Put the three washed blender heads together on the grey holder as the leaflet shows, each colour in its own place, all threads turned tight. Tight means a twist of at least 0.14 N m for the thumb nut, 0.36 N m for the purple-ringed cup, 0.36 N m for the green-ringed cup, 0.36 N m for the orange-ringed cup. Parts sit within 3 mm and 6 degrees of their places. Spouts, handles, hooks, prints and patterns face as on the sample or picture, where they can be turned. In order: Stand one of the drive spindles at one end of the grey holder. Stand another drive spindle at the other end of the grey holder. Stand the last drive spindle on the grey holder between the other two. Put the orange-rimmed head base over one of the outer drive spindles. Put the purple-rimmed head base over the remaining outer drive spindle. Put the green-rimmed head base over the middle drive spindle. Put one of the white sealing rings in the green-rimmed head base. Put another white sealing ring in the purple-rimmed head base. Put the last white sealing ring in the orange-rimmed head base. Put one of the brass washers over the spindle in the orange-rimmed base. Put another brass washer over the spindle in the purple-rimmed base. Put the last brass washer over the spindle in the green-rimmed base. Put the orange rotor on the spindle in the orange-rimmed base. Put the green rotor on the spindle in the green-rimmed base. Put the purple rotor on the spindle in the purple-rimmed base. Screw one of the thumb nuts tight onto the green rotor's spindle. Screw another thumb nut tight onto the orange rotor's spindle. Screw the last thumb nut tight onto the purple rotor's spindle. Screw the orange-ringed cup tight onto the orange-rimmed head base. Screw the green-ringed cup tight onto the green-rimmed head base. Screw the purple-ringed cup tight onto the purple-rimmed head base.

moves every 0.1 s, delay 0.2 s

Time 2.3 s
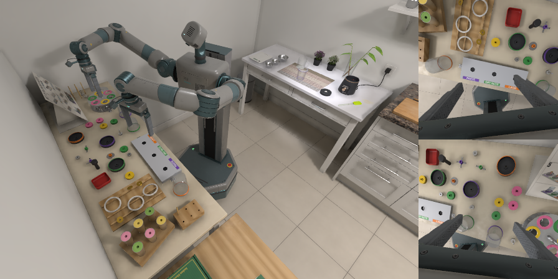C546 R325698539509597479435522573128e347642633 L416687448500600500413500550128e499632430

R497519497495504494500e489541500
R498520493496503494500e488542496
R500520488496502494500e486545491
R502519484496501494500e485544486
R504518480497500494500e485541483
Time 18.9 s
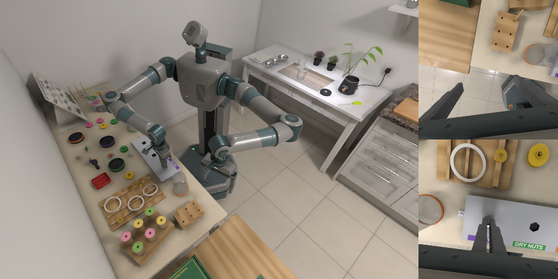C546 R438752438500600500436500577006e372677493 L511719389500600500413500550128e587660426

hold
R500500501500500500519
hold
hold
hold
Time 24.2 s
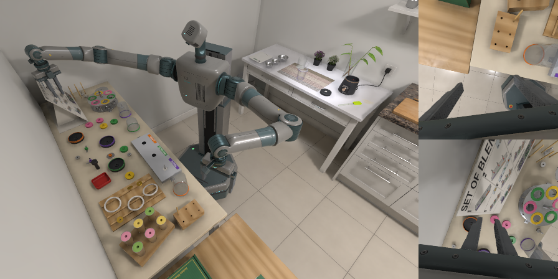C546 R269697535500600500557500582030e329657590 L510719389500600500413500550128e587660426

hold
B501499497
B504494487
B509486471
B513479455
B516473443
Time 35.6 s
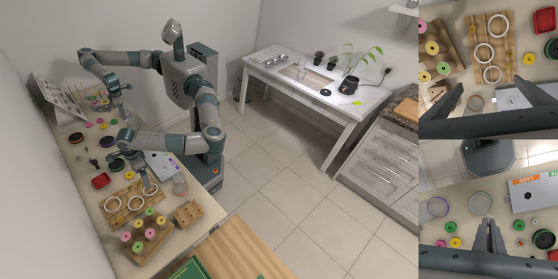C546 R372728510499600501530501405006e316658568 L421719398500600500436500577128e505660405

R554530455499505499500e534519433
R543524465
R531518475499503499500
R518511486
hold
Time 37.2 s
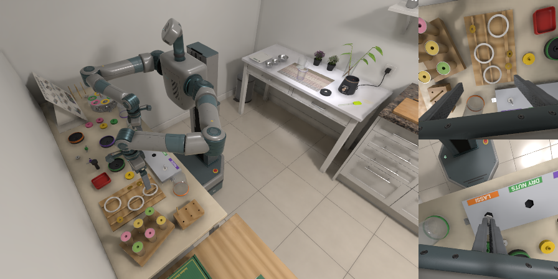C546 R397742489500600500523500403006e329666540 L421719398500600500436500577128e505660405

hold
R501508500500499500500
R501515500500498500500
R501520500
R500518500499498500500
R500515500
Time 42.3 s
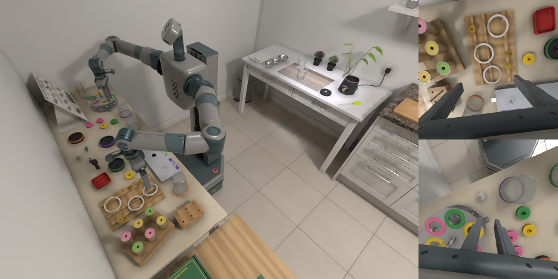C546 R323734575500600500515500401030e325670660 L421719398500600500436500577128e505660405

hold
hold
hold
B495500500
B483500499
B470500499
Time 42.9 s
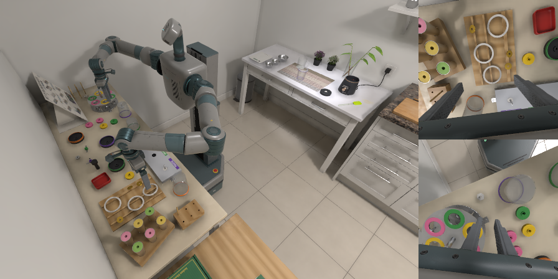C546 R323734574500600500515500401030e325670660 L421719398500600500436500577128e506660406

B463500499
B468500499
B482500499
hold
hold
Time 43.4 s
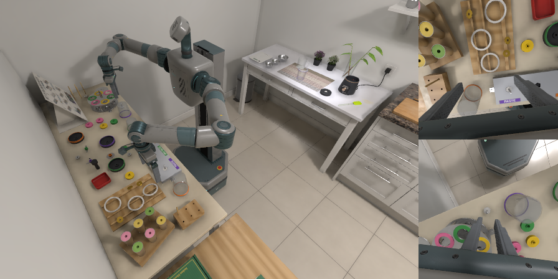C546 R336733586499600499514499401030e337670670 L434717409499600499436500577128e517660415

hold
R503498502
hold
hold
hold
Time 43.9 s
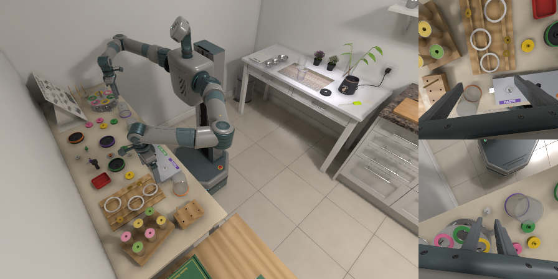C546 R335734585500600500514500401030e337670670 L432718408500600500437500577128e516660415

hold
hold
hold
hold
R501509501
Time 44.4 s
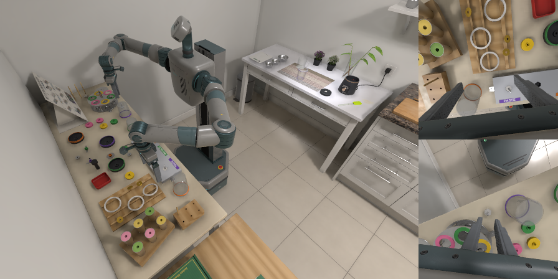C546 R335734584500600500514500401030e337670670 L431719408500600500437500577128e516660415

R501519501
R501526502
R500526502
R501519501
hold
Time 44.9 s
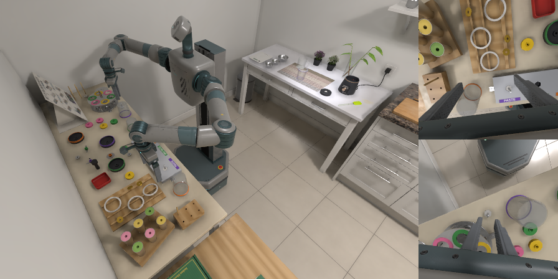C546 R335740585500600500514500401030e337672670 L432719408500600500437500577128e516660415

hold
hold
hold
R501507501
R501514501
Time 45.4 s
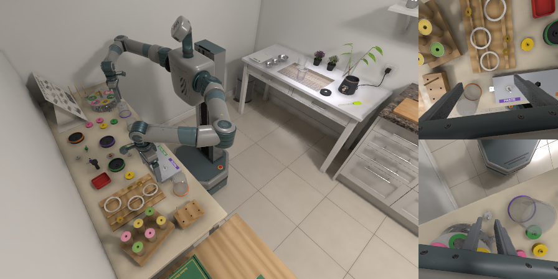C546 R335743585500600500514500401030e337673670 L432719408500600500437500577128e516660415

R501521502
R501523501
R500523501
R501521501
R501514500
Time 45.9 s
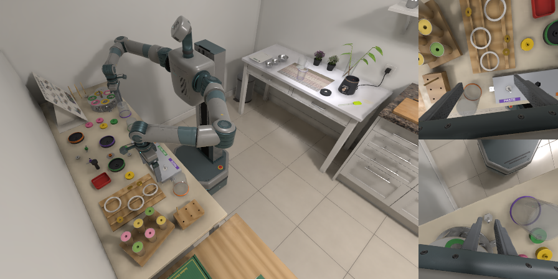C546 R335751585500600500514500401030e337675670 L432719408500600500437500577128e516660415

R501507500500500500470
hold
hold
hold
hold
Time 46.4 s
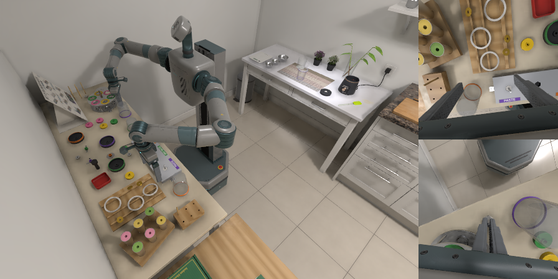C546 R335755585500600500514500401006e337677669 L432719408500600500437500577128e516660415

hold
R501491501 L505498495500498500500
R501480500 L511497489500496500500
R503462497 L520496478500492500500
R506446493500499500500e495482492 L528496469500488500500e511502501
R512433485500498500500e489478483 L536497458500484500500e525503504
R517427476500497500500e485472472 L542498452500482501500
R527433463500495500500 L542500452499482501500
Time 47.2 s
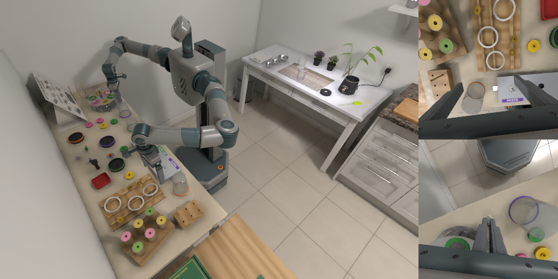C546 R336740583500600499515500401006e336672668 L439718399501600500428500569128e522661416

R536445450501494500500 L539503457499483500500
R543463439501492500500 L530504466499487500500
R547479432501492499500 L521503476499491499500
R549490429500491499500e478482404 L513501486499495500500
R551497428499491499500e485484402
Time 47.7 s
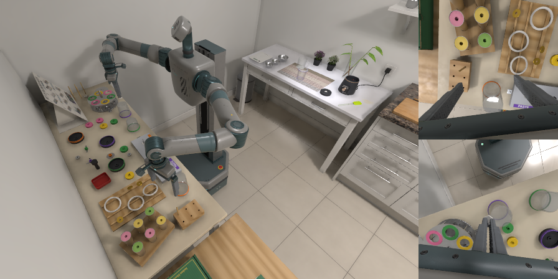C546 R349719563499600501523501403006e326661643 L453719383500600500415500553128e530663417

R552502428499491500500 L503499499
R552506428499491500500
R551509427499491499500
R550511427499491499500
R550513427499491499500e519502406
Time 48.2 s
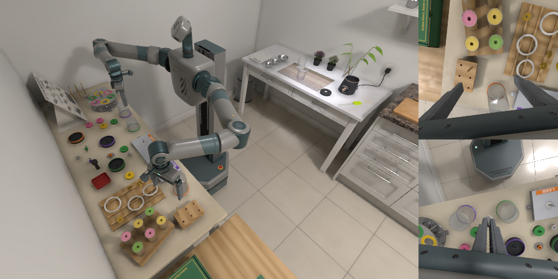C546 R368720537499600501534501406006e322657603 L455719381500600500414500551128e531663417

R550514428498491500500e525503410
R550515428498491500500
R550515428498491500500
R549517428499492500500
R549519429499492500500
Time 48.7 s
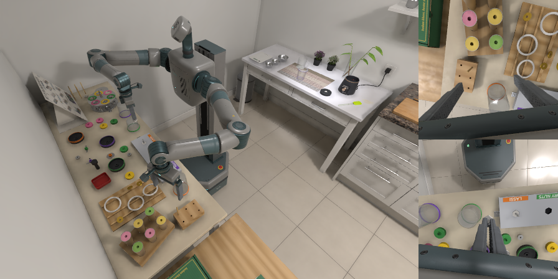C546 R390726504500600501547501412006e333658566 L455719381500600499414500551128e532663417

R548523429499491500500
R547526431498491500500
R542528437498492500500
R537527445498493500500
R528522458498495500500
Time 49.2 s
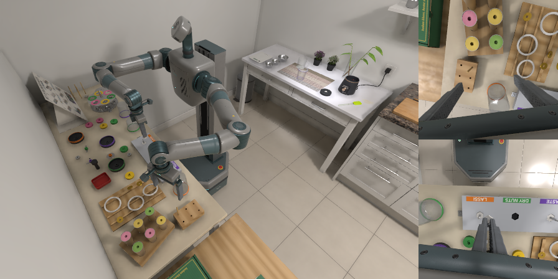C546 R409735476500600501557501418006e352665538 L455719381500600499414500551128e531663417

R519517470
R510510483499498500500
hold
hold
hold
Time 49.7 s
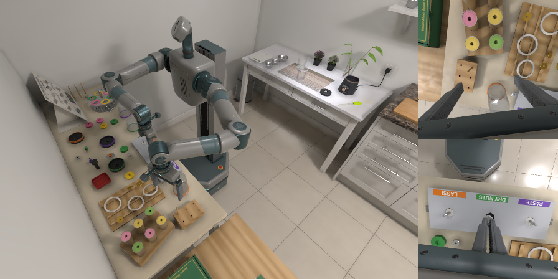C546 R417742464500600501561500420006e362669528 L455719381500600500414500551128e531663417

hold
hold
hold
R499499502
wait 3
R500499502
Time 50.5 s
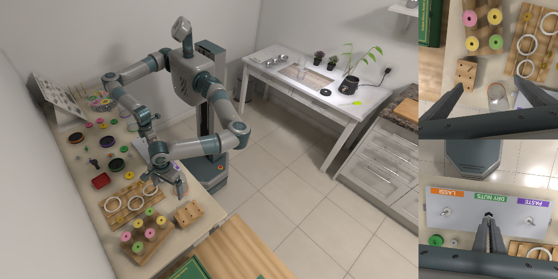C546 R417742464500600500561500421006e362669528 L455719381500600500414500551128e531663417

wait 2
R500507501
R501515501
R501519501499499500500
R501518501
R501515501
R501512501
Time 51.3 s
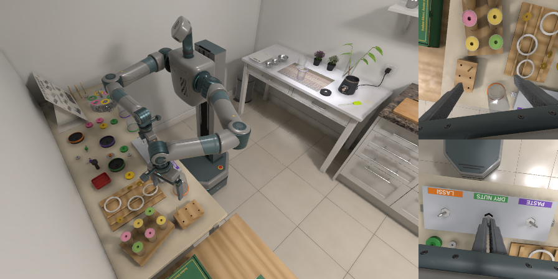C546 R417747464500600500561500421006e362672528 L455719381500600500414500551128e531663417

R501510502
R500509502
hold
hold
R500500501
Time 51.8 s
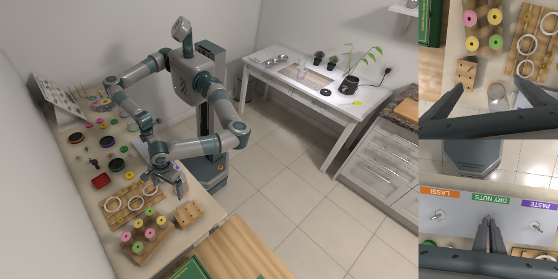C546 R418752464500600500562500421006e362675528 L455719381500600500414500551128e531663417

hold
hold
R500500501500500500519
hold
hold
hold
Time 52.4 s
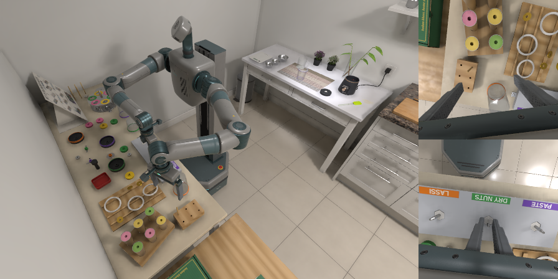C546 R417752463500600500562500421025e362676528 L455719381500600500414500551128e531663417

R500494502
R500485502
R499470502
R498453502
R485447506500497500540
R462452513500491500540
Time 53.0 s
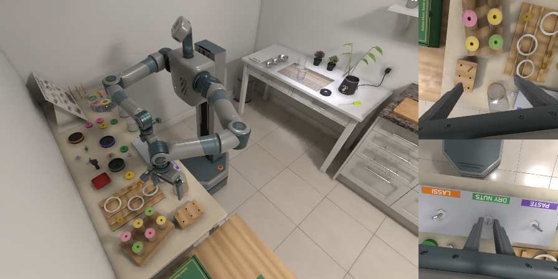C546 R417747464500600500562500421025e362671529 L455719381500600500414500551128e531663417

R439465520500486500540
R424478524500483500540
R417488526500482500540
R415495527500481500514
R414499527501481500500
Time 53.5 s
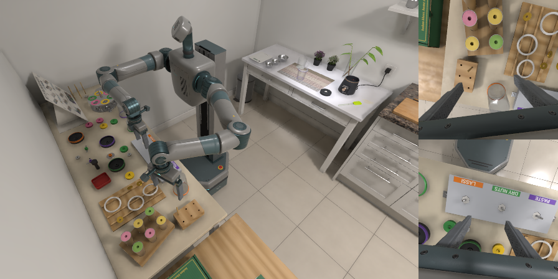C546 R395731470500600499574499433110e348664542 L454719381500600500414500551128e531663417

R414501528500481500500
R414503528500481501500
R414505528500481501500
R414507527500481501500
R414509527500481500500
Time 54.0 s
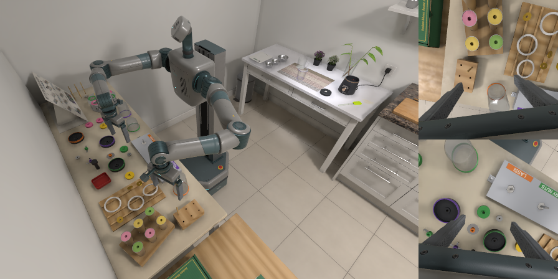C546 R360732480500600499589499455114e334666562 L455719381500600500414500551128e532663417

R414511527500481500500
R415512528500481501500
R415512528500481501500
R415513527500481501500
R415513527500481501500
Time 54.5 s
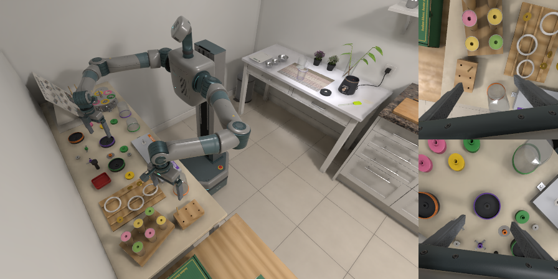C546 R329736489501600500597499477114e328670576 L455719381500600500414500551128e532663417

R415514527500481501500
R419514526500481501500
R426514524500483501500
R441515520499486501500
R460517514499491501500
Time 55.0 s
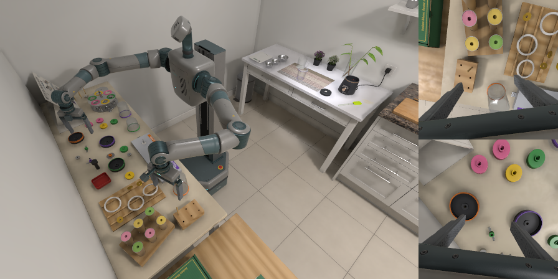C546 R295742499501600500600499503114e327673578 L455719381500600499414500551128e532663417

R477515508
R490510504
R497505502500499501500
hold
hold
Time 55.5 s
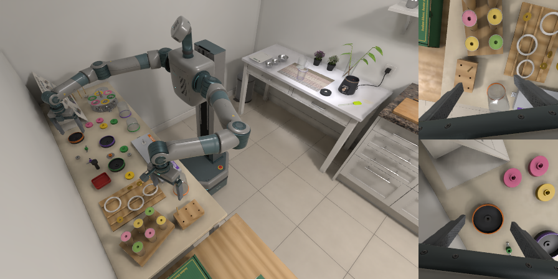C546 R282748503501600500599499513114e328676575 L455719381500600500414500551128e532663417

hold
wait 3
R502499501
hold
hold
hold
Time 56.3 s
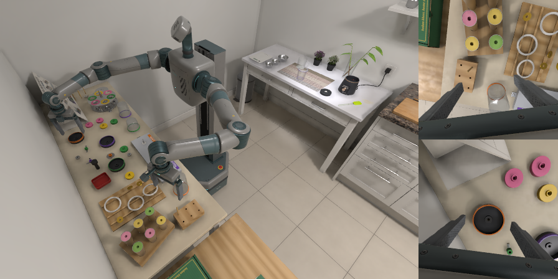C546 R282748503501600500599500514114e328676575 L455719381500600500414500551128e532663417

R501506500
R502514498500500501500
R502521498
R502523499
R501522500
